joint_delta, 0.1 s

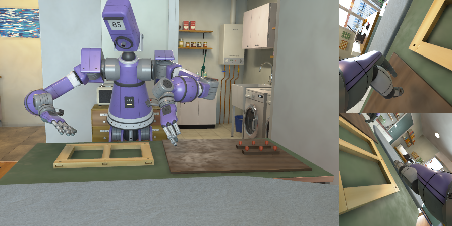R joints 50 57 -25 106 65 -40 -22, 571 -252 916, 42 4 -90, 67 66 34, 30, tips 55 104 74, 27 143 97, 4 153 102, -17 145 98. L joints 97 41 -75 100 38 -84 37, 595 200 931, 1 40 -92, -98 19 7, 18, tips 15 -23 124, 15 -70 125, 6 -43 74, -10 -40 66. Torso joints 422. Base. Camera 1775 82 1243, -98 8 -17, 8 100 1

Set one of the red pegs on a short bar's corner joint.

R531450507410467518529501m500499501r500500500 L492580490557479503488501t500500500i500499500m500500499r500500500 T499 B500500500
